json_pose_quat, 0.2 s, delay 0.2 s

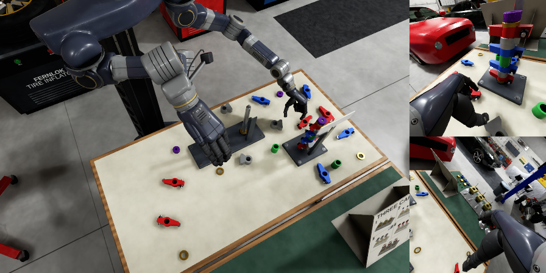R 570 -161 517, 0 0 -100, 100 0 0, 96, tips 15 -12 123, 21 106 124, 4 106 125, -13 107 122, -28 104 102. L 615 383 81, 23 -40 -88, -86 -51 0, 39, tips 15 -10 124, 15 -83 125, 6 -44 74, -10 -41 66, -22 -39 59. Base. Camera 783 -393 1094, -35 35 -87, 73 68 -2
{"right": {"position": [0.570, -0.161, 0.517], "rotation": [0.000, 0.707, 0.707, -0.002], "gripper": 0.096, "thumb": [0.015, -0.012, 0.123], "index": [0.021, 0.106, 0.124], "middle": [0.004, 0.106, 0.125], "ring": [-0.013, 0.107, 0.122], "little": [-0.028, 0.104, 0.102]}, "left": {"position": [0.615, 0.383, 0.081], "rotation": [0.121, 0.844, -0.480, 0.208], "gripper": 0.039, "thumb": [0.015, -0.010, 0.124], "index": [0.015, -0.083, 0.125], "middle": [0.006, -0.044, 0.074], "ring": [-0.010, -0.041, 0.066], "little": [-0.022, -0.039, 0.059]}, "base": [0.000, 0.000, 0.000]}

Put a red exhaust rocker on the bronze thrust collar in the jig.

{"right": {"rotation": [0.000, 0.707, 0.707, -0.001]}, "left": {"position": [0.647, 0.421, 0.070], "rotation": [0.118, 0.851, -0.467, 0.209], "gripper": 0.031, "thumb": [0.015, -0.014, 0.124], "index": [0.015, -0.079, 0.125], "middle": [0.006, -0.043, 0.073], "little": [-0.021, -0.040, 0.059]}}
